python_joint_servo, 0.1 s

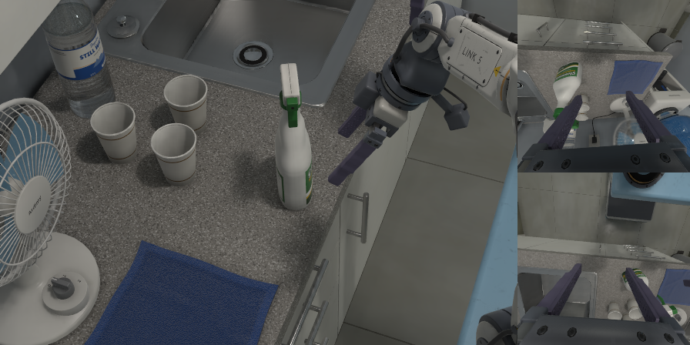R joints 19 -9 106 0 82 -19, 543 -276 1227, 0 0 -100, 0 100 0, 80. L joints -51 -4 119 -32 58 76, 576 -5 1169, 46 15 -88, -18 98 7, 80. Torso joints 743. Camera 346 711 2072, 28 -56 -78, -92 -38 -6
right.servo_j([0.334, -0.154, 1.858, -0.001, 1.438, -0.334])
right.gripper.move(0.080)
left.servo_j([-0.886, -0.068, 2.079, -0.560, 1.010, 1.326])
left.gripper.move(0.080)
torso.move(0.743)

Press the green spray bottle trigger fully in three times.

right.servo_j([0.335, -0.154, 1.858, 0.000, 1.438, -0.335])
left.servo_j([-1.087, 0.113, 2.074, -0.876, 1.023, 1.841])
